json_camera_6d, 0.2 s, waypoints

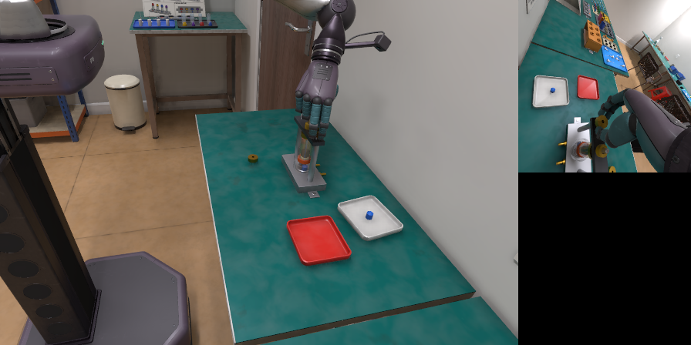R 128 -92 690, -5 80 60, -30 56 -77, 20, tips 15 29 124, 24 63 125, 7 64 125, -10 43 56, -22 41 51. Base. Camera 485, 5 -81 -59
{"arm": {"position": [0.128, -0.092, 0.690], "rotation": [0.952, 0.218, -0.215, -0.303, 0.559, -0.772], "gripper": 0.020, "thumb": [0.015, 0.029, 0.124], "index": [0.024, 0.063, 0.125], "middle": [0.007, 0.064, 0.125], "ring": [-0.010, 0.043, 0.056], "little": [-0.022, 0.041, 0.051]}, "base": [0.000, 0.000, 0.000]}

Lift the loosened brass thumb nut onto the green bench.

{"arm": {"position": [0.128, -0.102, 0.683], "rotation": [0.960, 0.198, -0.199, -0.277, 0.559, -0.782], "gripper": 0.005, "thumb": [0.016, 0.041, 0.121], "index": [0.022, 0.057, 0.124], "middle": [0.006, 0.059, 0.123], "ring": [-0.010, 0.043, 0.056], "little": [-0.021, 0.041, 0.052]}, "base": [0.000, 0.000, 0.000]}
